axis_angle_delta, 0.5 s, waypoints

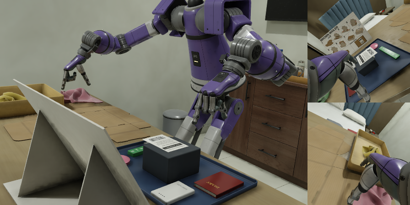R 544 -253 107, -11 10 -99, 96 -25 -13, 72, tips 15 -12 123, 15 106 124, 6 44 74, -10 41 66. L 438 512 148, 0 0 -100, -100 0 0, 72, tips 15 12 123, 15 -106 124, 6 -43 74, -10 -41 66. Base. Camera 1086 1148 417, -56 -79 -25, -82 57 4

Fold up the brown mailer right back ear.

right position: 4.0 10.3 2.5; rotation: -0.97 -0.14 0.21 19.5; gripper: 7.2; thumb: 0.0 0.0 0.0; index: 0.0 0.0 0.0; middle: 0.0 0.0 0.0; ring: 0.0 0.0 0.0
left position: 0.0 0.0 0.0; rotation: -0.86 -0.51 0.02 0.1; gripper: 7.2; thumb: 0.0 0.0 0.0; index: 0.0 0.0 0.0; middle: 0.0 0.0 0.0; ring: 0.0 0.1 0.1
